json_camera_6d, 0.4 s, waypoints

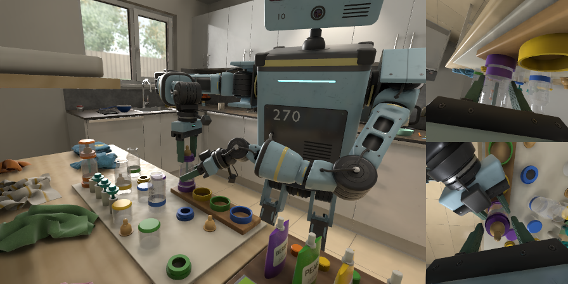R -87 47 756, -4 97 24, -48 20 -85, 60. L -91 114 772, -86 43 29, -21 23 -95, 50. Base. Camera 380, 3 -97 -25
{"right": {"position": [-0.087, 0.047, 0.756], "rotation": [0.875, 0.149, -0.460, -0.482, 0.198, -0.854], "gripper": 0.060}, "left": {"position": [-0.091, 0.114, 0.772], "rotation": [0.470, 0.876, 0.107, -0.207, 0.227, -0.952], "gripper": 0.050}, "base": [0.000, 0.000, 0.000]}

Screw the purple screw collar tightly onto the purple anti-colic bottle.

{"right": {"position": [-0.088, 0.048, 0.756], "rotation": [0.940, -0.049, 0.337, 0.339, 0.247, -0.908], "gripper": 0.060}, "left": {"position": [-0.091, 0.114, 0.772], "rotation": [0.469, 0.877, 0.106, -0.206, 0.225, -0.952], "gripper": 0.040}, "base": [0.000, 0.000, 0.000]}
